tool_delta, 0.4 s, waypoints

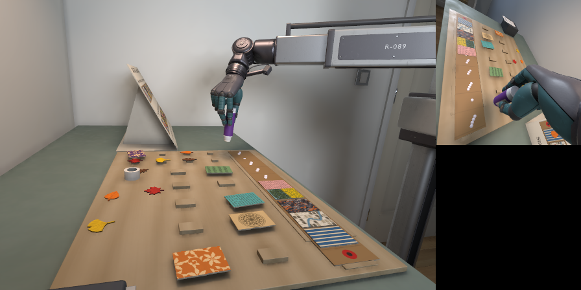R 40 119 734, 1 100 -1, -48 0 -88, 19, tips 16 27 122, 24 61 123, 6 61 122, -8 29 64, -17 31 56. Base. Camera 1100, 1 26 97, 100 -5 0

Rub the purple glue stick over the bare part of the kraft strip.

R526434525500499477486t501518494i499491497m500491496r500500499l501499502 B500500500
